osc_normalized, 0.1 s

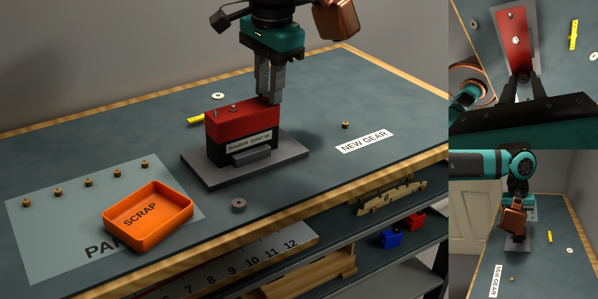R 637 360 130, 1 0 -100, 100 9 1, 29. Camera 6 755 520, 74 -36 -56, -45 -89 -2

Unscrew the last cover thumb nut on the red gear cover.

[0.000, 0.000, 0.000, -0.007, 0.011, 0.289, 0.48]
